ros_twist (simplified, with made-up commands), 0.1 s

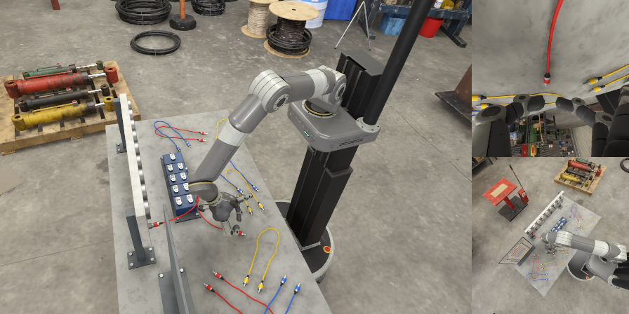R 473 212 907, -51 20 -84, -55 -82 13, 18, tips 0 -22 158, 30 124 157, 0 19 160, -30 124 157. Base. Camera 836 868 1989, -32 -65 -69, -93 37 8

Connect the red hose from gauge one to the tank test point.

twist: {linear: {x: -0.003, y: -0.004, z: -0.056}, angular: {x: 0.00, y: 0.00, z: 0.00}}
gripper: {position: 0.018}
thumb: {thumb_x: 0.000, thumb_y: 0.000, thumb_z: 0.000}
index: {index_x: 0.000, index_y: 0.000, index_z: 0.000}
middle: {middle_x: 0.000, middle_y: 0.000, middle_z: 0.000}
ring: {ring_x: 0.000, ring_y: 0.000, ring_z: 0.000}
cmd_vel: {linear: {x: 0.000, y: 0.000}, angular: {z: 0.00}}
